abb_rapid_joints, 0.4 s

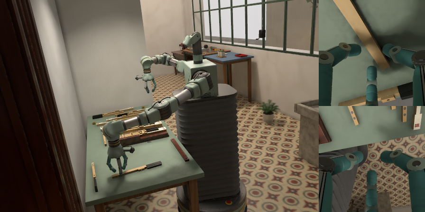R joints 112 69 -98 126 -116 117 -40, 370 -330 221, 0 0 -100, -53 -85 0, 32, tips 0 -24 147, 20 12 147, -21 12 146. L joints 77 42 -80 33 -127 99 66, 596 509 32, 0 0 -100, -27 96 0, 39, tips 0 28 147, 24 -14 146, -24 -14 146. Torso joints 349. Base. Camera 395 1760 771, -4 -95 -31, -99 8 -12
T_ROB_R: MoveAbsJ [111.6,68.8,-98.3,126.0,-116.1,116.6,-40.1], vmax, fine, tool0;
T_ROB_R: g_MoveTo 31.7;
T_ROB_R: Set_thumb [0.0,-24.0,146.7];
T_ROB_R: Set_index [20.4,12.0,146.6];
T_ROB_R: Set_middle [-20.8,11.8,146.4];
T_ROB_L: MoveAbsJ [76.7,41.7,-79.7,33.2,-126.8,99.2,66.2], vmax, fine, tool0;
T_ROB_L: g_MoveTo 39.2;
T_ROB_L: Set_thumb [0.0,27.8,146.6];
T_ROB_L: Set_index [23.8,-13.8,146.3];
T_ROB_L: Set_middle [-23.8,-13.8,146.4];
Set_torso [348.6];
Set_base [0.0,0.0,0.0];

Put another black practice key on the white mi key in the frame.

T_ROB_R: MoveAbsJ [111.6,68.8,-98.2,126.0,-116.1,116.6,-40.1], vmax, fine, tool0;
T_ROB_R: g_MoveTo 31.8;
T_ROB_R: Set_thumb [0.0,-23.6,146.5];
T_ROB_R: Set_index [20.6,11.5,146.8];
T_ROB_R: Set_middle [-20.6,11.6,146.8];
T_ROB_L: MoveAbsJ [75.1,40.4,-78.9,30.2,-126.1,96.9,65.5], vmax, fine, tool0;
T_ROB_L: g_MoveTo 38.4;
T_ROB_L: Set_thumb [0.0,25.8,146.6];
T_ROB_L: Set_index [22.4,-12.9,146.3];
T_ROB_L: Set_middle [-22.5,-12.8,146.4];
Set_base [0.0,0.1,0.0];
